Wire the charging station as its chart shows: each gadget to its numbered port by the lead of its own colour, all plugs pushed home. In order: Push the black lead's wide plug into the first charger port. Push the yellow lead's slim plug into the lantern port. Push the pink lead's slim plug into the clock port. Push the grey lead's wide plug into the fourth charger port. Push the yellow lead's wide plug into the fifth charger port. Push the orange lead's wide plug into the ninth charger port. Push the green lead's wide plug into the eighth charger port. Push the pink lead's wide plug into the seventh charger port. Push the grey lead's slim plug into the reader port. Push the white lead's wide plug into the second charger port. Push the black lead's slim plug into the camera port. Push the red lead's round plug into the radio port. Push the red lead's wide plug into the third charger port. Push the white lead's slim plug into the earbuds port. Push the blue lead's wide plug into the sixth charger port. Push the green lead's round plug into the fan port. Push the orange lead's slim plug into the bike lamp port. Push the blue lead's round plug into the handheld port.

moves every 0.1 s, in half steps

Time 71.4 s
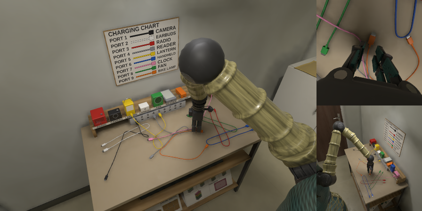C540 R543708435501600499486499401030e523562357

R504524502502498500500
R504526500
R500518500
hold
R500502498
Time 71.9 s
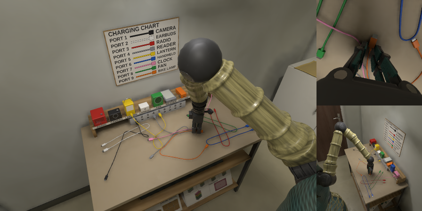C540 R543712436501600500486500401022e522563361

hold
hold
R500502500498500500478
hold
hold
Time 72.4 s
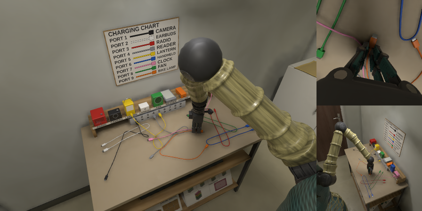C540 R543713436501600500486500401015e522563362

R500498498
R500480500
R500458502500496500500
R496442514500472500500
R492440528500446500500e528468492
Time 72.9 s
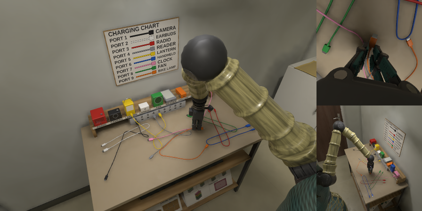C540 R543705437501600500495500400015e525559358

R487460542500428498500e534470520
R487484548500420498500e537476547
R485496550500414500500e543478559
R485498548500414500500e547480561
R485498548502414500500e549480561
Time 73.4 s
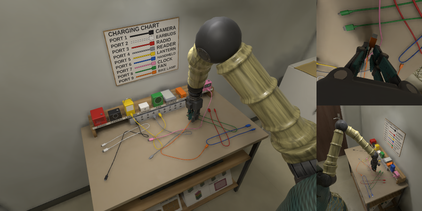C540 R539700449502600500564499423015e536553369

R485498548502414500500
R487498548502414500500
R485498548502414500500
R485498548502414502500
R483502548502416502500
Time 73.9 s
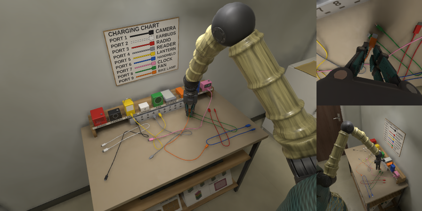C540 R535699462501600503600499494015e550549386

R483516552502424502500
R481530550502436502500
R485538540502462500500
R490536526502484500500
R494526514
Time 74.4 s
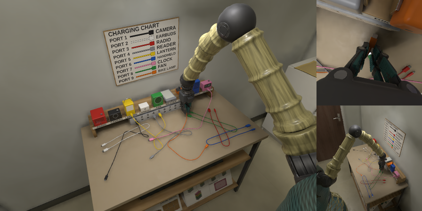C540 R531707474499600503591499541015e557555403

R496514508
R500506502
hold
hold
hold
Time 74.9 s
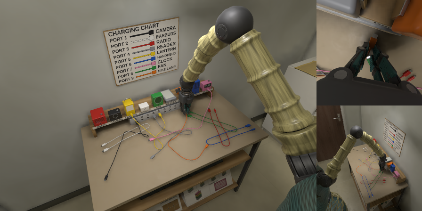C540 R531709475499600504591499541015e557556405

hold
R498498502
R496498506504498502500
R496498508506498504500
R496498510
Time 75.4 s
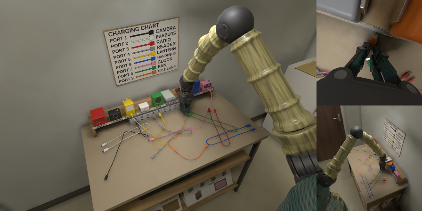C540 R530709477497600506591500542015e558556405

R496498510
R494500510502500500500
R496500508504500502500
R496502510504500502500
R494502512506500502500
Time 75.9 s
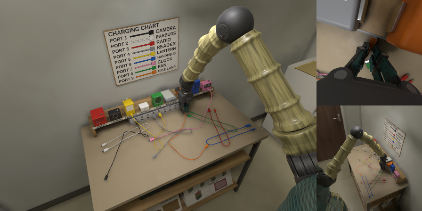C540 R529709479496600508591500542015e558557406

R494502512506500502500
R494502512
R494500512
R494500512
R492500516
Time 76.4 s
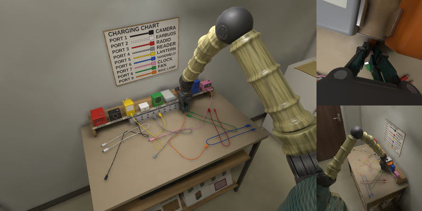C540 R528709480496600509591500541015e557557406

R498502500
hold
hold
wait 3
R500500498
R500500496
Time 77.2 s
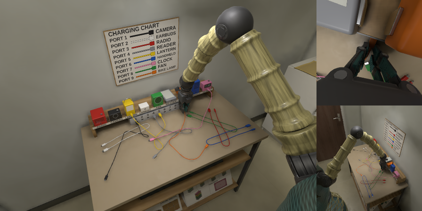C540 R529709480496599510591500541015e557557406

hold
hold
R500498498500500500500
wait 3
R500500498500500500515
R500496496500498500500
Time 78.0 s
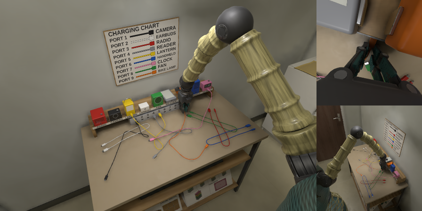C540 R528709479496599511591500541020e557557406

R502478494498496502500
R508460488498492500500
R528452470498466500500
R547460453496438498500
R561480447494426496500
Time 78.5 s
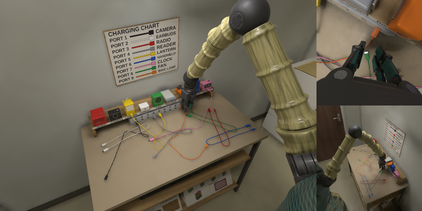C540 R534701474494600507578500563030e570548404

R557504449496428496500
R539528463496446496500
R522538478498470496500
R510532490498488498500
R504520496
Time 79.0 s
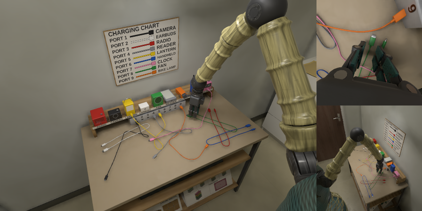C540 R543707465495600502546500589030e582547410

R502508498
hold
hold
hold
R500508500502498500492
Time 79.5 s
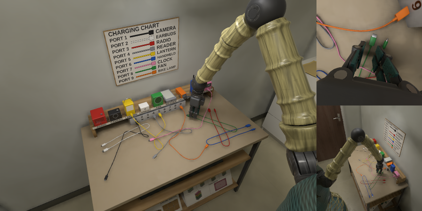C540 R544708465495600502546501589030e582548411

R500518502
R498522500
R498518500
R500514498
R500510498
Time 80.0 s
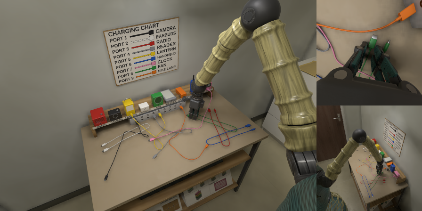C540 R543713466495600503545500589022e580551414

hold
hold
R504502496
R508502496
hold
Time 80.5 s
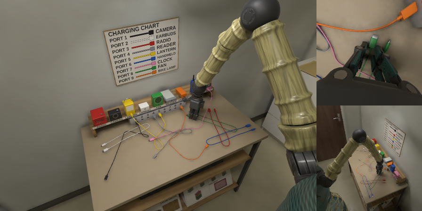C540 R544713465495600503545500589022e580551414

R504502496
hold
hold
R500502498498500500490
R500502498498500500478
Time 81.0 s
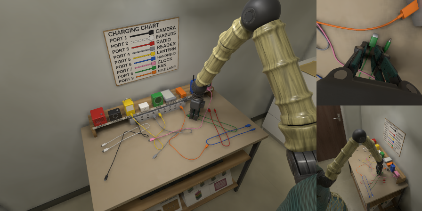C540 R544713465495600503545500589017e580551414

hold
R500498498
R500482498
R498460500500502500500
R480438502500518500500
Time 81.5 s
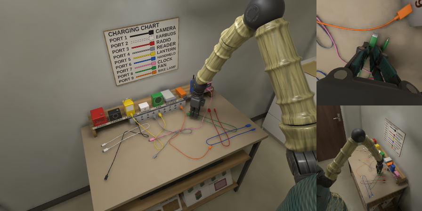C540 R544708465495600502547500588015e582549412

R458432501500538500500
R436454501502560500500
R422484503500574500500
R424514511500568500500
R438532517500552500500
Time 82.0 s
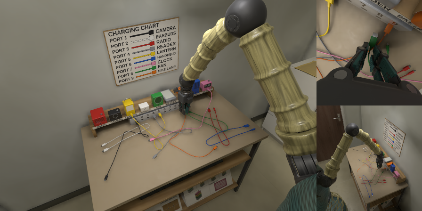C540 R526702467497600505587500550015e561548397

R462538519500530500500
R480534518
R492524512502502502500
R498514508
R500506504
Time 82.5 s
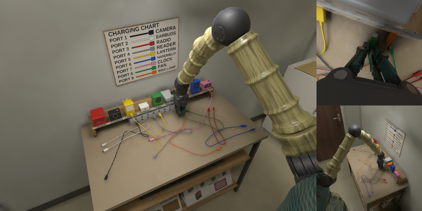C540 R522709470497600506591500542015e553556400

hold
hold
hold
hold
hold
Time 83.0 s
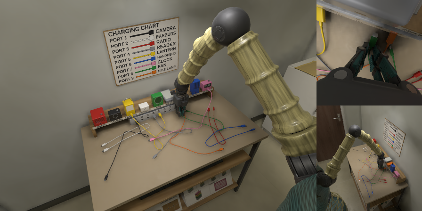C540 R522709470497600506591500542015e553556401

hold
hold
hold
hold
hold
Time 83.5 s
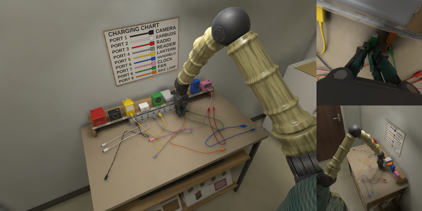C540 R522709470497600506591500542015e553556401

hold
hold
hold
hold
hold
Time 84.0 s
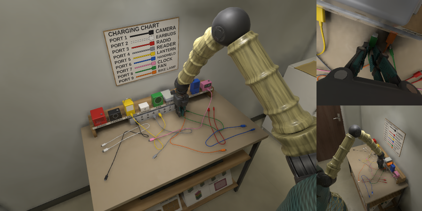C540 R522709470497600506591500542015e553556401

hold
hold
R498498502
R496498506
R496498510
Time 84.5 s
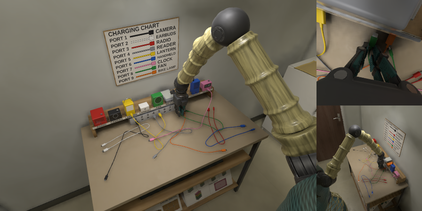C540 R521709471497600506591500542015e553556401

R496498510
R496498510
R494498510502500500500
R494500510
R496500510504500502500
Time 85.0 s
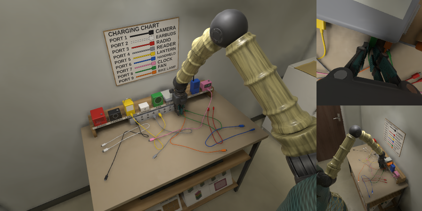C540 R520709474497600506591500542015e552558402

R496502512
R494502512504500502500
R494500512
R494500510
R494500512
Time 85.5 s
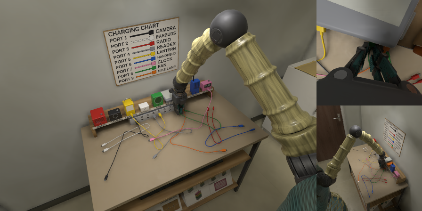C540 R520709475497600507591500542015e552558403

R494500514
R500502500502500500500
hold
hold
hold
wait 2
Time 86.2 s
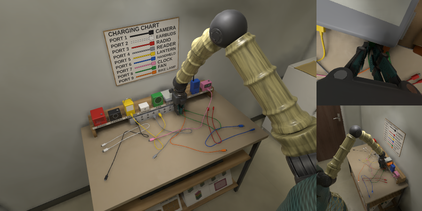C540 R520709475497600507591500542015e552558402

R500500498502500502500
hold
hold
R500500496500500500515
hold
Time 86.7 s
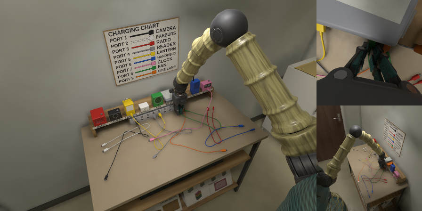C540 R520709475496600508591500542023e552558402

hold
R500498500
R500494500
R500478500
R500456498
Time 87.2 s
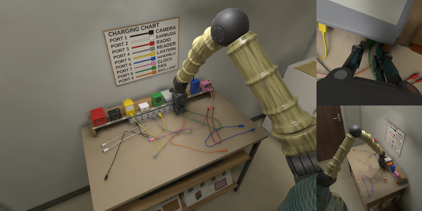C540 R520707475496600508591500542030e553557401

R502432496
R502414494
R496408488498494500500
R486412478498484498500
R463438449496458496500
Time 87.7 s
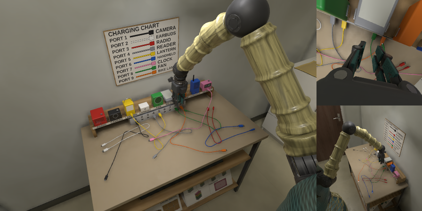C540 R518685471496600507587500550030e559545390

R437466417494434496500
R425488401494420494500
R423496397494414494500
R423500397494414494500
R421500395496414494500
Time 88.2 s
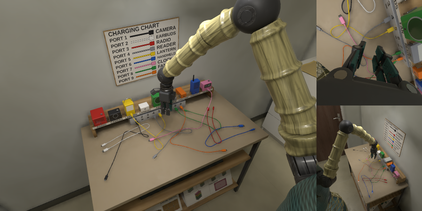C540 R498682444499600501528499596030e562541386

R421500397498414492500
R425504399498416492500e474508486
R443526421498434494500
R461550447498456498500
R480558476498478500500
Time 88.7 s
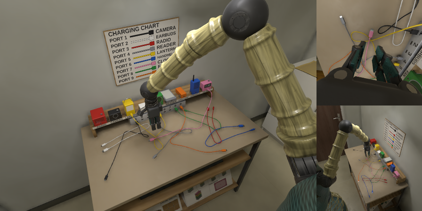C540 R483689424505600502469500595030e555544383

R494558492
R500554496
R502552498
R500550500
R500544500
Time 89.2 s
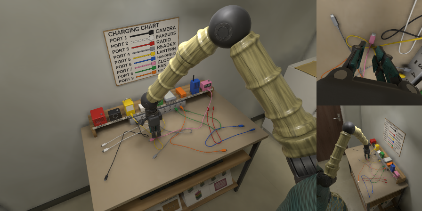C540 R482704423505600501468500595030e547552387

R500532498
R502518498
R502508500
hold
hold
hold
